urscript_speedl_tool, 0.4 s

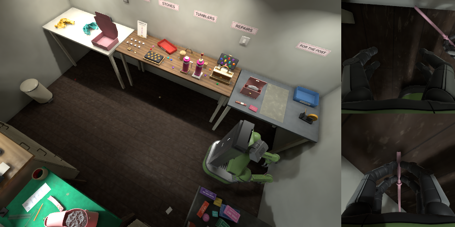R 1180 2155 162, 0 100 0, -51 0 86, 2, tips 19 -7 146, 18 11 146, -18 11 146, -18 -7 146. L 1261 2032 370, 5 100 -2, -44 0 -90, 90, tips 18 53 147, 18 -53 147, -18 -53 147, -18 53 147. Base. Camera 2202, 1 88 47, 100 -1 0

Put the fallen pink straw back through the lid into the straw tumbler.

speedl(in_tool([0.028, 0.001, -0.114, 0.00, 0.00, 0.00]), a=5) # right
rq_move(255) # right
set_thumb([0.000, 0.000, 0.000]) # right
set_index([0.000, 0.000, 0.000]) # right
set_middle([0.000, 0.000, 0.000]) # right
set_ring([0.000, 0.000, 0.000]) # right
speedl(in_tool([0.000, 0.000, 0.000, 0.00, 0.00, 0.00]), a=5) # left
rq_move(74) # left
set_thumb([0.000, 0.000, 0.000]) # left
set_index([0.000, 0.000, 0.000]) # left
set_middle([0.000, 0.000, 0.000]) # left
set_ring([0.000, 0.000, 0.000]) # left
set_base([0.000, 0.000, 0.000])
